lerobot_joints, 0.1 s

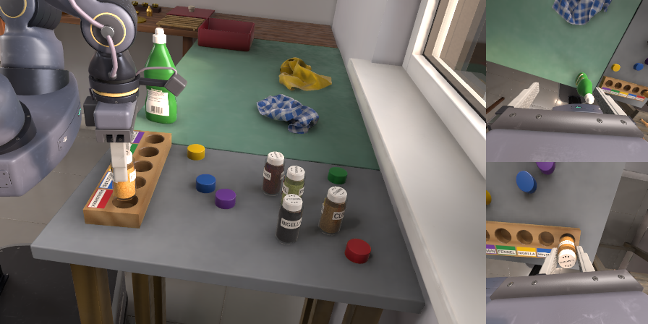R joints 10 7 -5 125 -26 46 4, 325 -307 899, 0 0 -100, 0 -100 0, 36. L joints -19 19 3 80 -20 89 23, 451 157 1111, 0 0 -100, 0 -100 0, 110. Torso joints 477. Base. Camera 415 -882 1259, 15 84 -52, 99 -13 8
{"right_j1.pos": 9.7, "right_j2.pos": 7.0, "right_j3.pos": -4.9, "right_j4.pos": 125.3, "right_j5.pos": -26.5, "right_j6.pos": 45.5, "right_j7.pos": 3.7, "right_grip.pos": 33, "left_j1.pos": -18.5, "left_j2.pos": 18.6, "left_j3.pos": 2.9, "left_j4.pos": 80.2, "left_j5.pos": -19.6, "left_j6.pos": 89.0, "left_j7.pos": 23.0, "left_grip.pos": 100, "t1.pos": 476.8, "forward.pos": 0.0, "left.pos": 0.0, "turn_left.pos": 0.0}

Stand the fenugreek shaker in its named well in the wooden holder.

{"right_j1.pos": 9.9, "right_j2.pos": 8.2, "right_j3.pos": -5.2, "right_j4.pos": 125.8, "right_j5.pos": -27.1, "right_j6.pos": 43.9, "right_j7.pos": 4.2, "right_grip.pos": 30, "left_j1.pos": -18.5, "left_j2.pos": 18.6, "left_j3.pos": 2.9, "left_j4.pos": 80.2, "left_j5.pos": -19.5, "left_j6.pos": 89.0, "left_j7.pos": 23.0, "left_grip.pos": 100, "t1.pos": 476.8, "forward.pos": -0.1, "left.pos": 0.1, "turn_left.pos": 0.0}
